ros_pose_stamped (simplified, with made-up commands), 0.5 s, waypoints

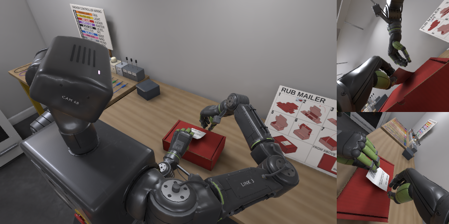R 531 -59 134, 4 4 -100, 13 99 5, 11, tips 15 34 124, 21 60 125, 4 60 125, -13 60 121, -28 62 109. L 449 -16 122, 84 24 -48, -51 7 -86, 0, tips 16 -43 123, 21 -53 125, 5 -52 125, -12 -46 121, -28 -51 110. Base. Camera -103 -349 797, 60 49 -64, 59 -80 -6
right_pose: {position: {x: 0.5307, y: -0.0586, z: 0.1335}, orientation: {x: 0.067, y: 0.997, z: 0.024, w: 0.018}}
right_gripper: {position: 0.0109}
right_thumb: {thumb_x: 0.0150, thumb_y: 0.0338, thumb_z: 0.1243}
right_index: {index_x: 0.0208, index_y: 0.0596, index_z: 0.1253}
right_middle: {middle_x: 0.0043, middle_y: 0.0600, middle_z: 0.1253}
right_ring: {ring_x: -0.0126, ring_y: 0.0603, ring_z: 0.1213}
right_little: {little_x: -0.0277, little_y: 0.0620, little_z: 0.1091}
left_pose: {position: {x: 0.4488, y: -0.0162, z: 0.1219}, orientation: {x: -0.628, y: 0.589, z: -0.263, w: 0.436}}
left_gripper: {position: 0.0000}
left_thumb: {thumb_x: 0.0155, thumb_y: -0.0428, thumb_z: 0.1230}
left_index: {index_x: 0.0208, index_y: -0.0532, index_z: 0.1246}
left_middle: {middle_x: 0.0055, middle_y: -0.0519, middle_z: 0.1251}
left_ring: {ring_x: -0.0118, ring_y: -0.0456, ring_z: 0.1206}
left_little: {little_x: -0.0280, little_y: -0.0505, little_z: 0.1095}
base: {forward: 0.0000, left: 0.0000, turn_left: 0.000}

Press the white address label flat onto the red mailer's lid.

right_pose: {position: {x: 0.5204, y: -0.0187, z: 0.1138}, orientation: {x: 0.067, y: 0.997, z: 0.024, w: 0.020}}
right_gripper: {position: 0.0106}
right_thumb: {thumb_x: 0.0152, thumb_y: 0.0336, thumb_z: 0.1247}
right_index: {index_x: 0.0208, index_y: 0.0591, index_z: 0.1260}
right_middle: {middle_x: 0.0043, middle_y: 0.0596, middle_z: 0.1259}
right_ring: {ring_x: -0.0127, ring_y: 0.0604, ring_z: 0.1212}
right_little: {little_x: -0.0276, little_y: 0.0624, little_z: 0.1091}
left_pose: {position: {x: 0.4454, y: -0.0168, z: 0.1149}, orientation: {x: -0.628, y: 0.589, z: -0.262, w: 0.436}}
left_thumb: {thumb_x: 0.0165, thumb_y: -0.0598, thumb_z: 0.1160}
left_index: {index_x: 0.0199, index_y: -0.0406, index_z: 0.1189}
left_middle: {middle_x: 0.0045, middle_y: -0.0419, middle_z: 0.1201}
left_ring: {ring_x: -0.0117, ring_y: -0.0455, ring_z: 0.1206}
left_little: {little_x: -0.0279, little_y: -0.0505, little_z: 0.1095}
